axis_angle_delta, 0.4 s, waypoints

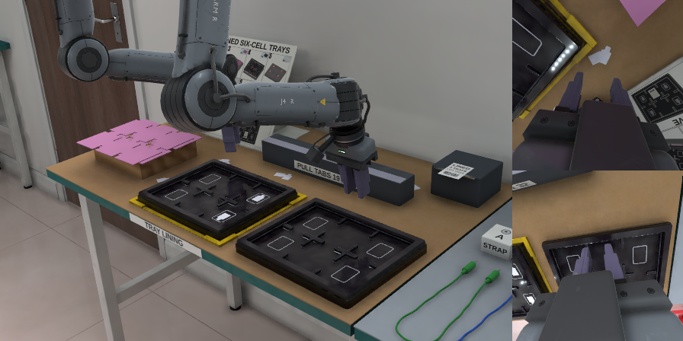R 265 -341 100, 21 0 -98, 0 -100 0, 24. L 348 128 55, 3 -5 -100, 82 58 0, 48. Base. Camera -727 -1087 732, 62 66 -42, 70 -71 -7

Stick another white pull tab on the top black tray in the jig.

right position: 0.0 0.0 0.0
left position: -0.5 1.0 -0.5; rotation: 0.02 0.01 1.00 16.1
